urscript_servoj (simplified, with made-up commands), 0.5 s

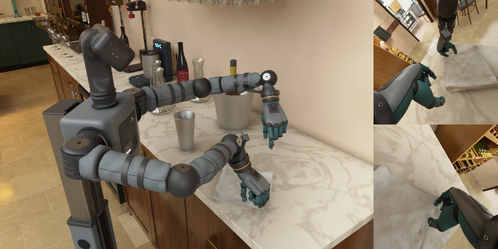R joints 84 7 -94 80 -123 82 -90, 497 41 20, -16 5 -99, 96 -22 -17, 22, tips 15 21 124, 15 73 125, 6 44 74, -10 40 66, -21 39 59. L joints 88 43 -73 52 112 -86 -63, 539 237 140, -2 1 -100, -28 96 2, 35, tips 15 -12 124, 15 -82 125, 7 -44 74, -10 -40 66, -22 -39 59. Torso joints 781. Camera 509 -784 716, -23 86 -45, 97 23 -6
right: servoj([1.4625, 0.1243, -1.6483, 1.3949, -2.1428, 1.4370, -1.5718])
right: rq_move(196)
right: set_thumb([0.015, 0.021, 0.124])
right: set_index([0.015, 0.073, 0.125])
right: set_middle([0.006, 0.044, 0.074])
right: set_ring([-0.010, 0.040, 0.066])
right: set_little([-0.021, 0.039, 0.059])
left: servoj([1.5409, 0.7420, -1.2711, 0.9102, 1.9461, -1.5038, -1.0992])
left: rq_move(161)
left: set_thumb([0.015, -0.012, 0.124])
left: set_index([0.015, -0.082, 0.125])
left: set_middle([0.007, -0.044, 0.074])
left: set_ring([-0.010, -0.040, 0.066])
left: set_little([-0.022, -0.039, 0.059])
set_torso([0.781])

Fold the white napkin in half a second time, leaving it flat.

right: servoj([1.4665, 0.1243, -1.6454, 1.3964, -2.1386, 1.4417, -1.5730])
right: rq_move(195)
right: set_index([0.014, 0.074, 0.125])
right: set_middle([0.006, 0.044, 0.073])
left: servoj([1.4917, 0.4603, -1.4093, 0.6788, 1.9227, -1.4811, -1.3815])
left: rq_move(159)
left: set_middle([0.007, -0.044, 0.073])
left: set_ring([-0.010, -0.040, 0.065])
left: set_little([-0.021, -0.040, 0.060])
set_torso([0.779])
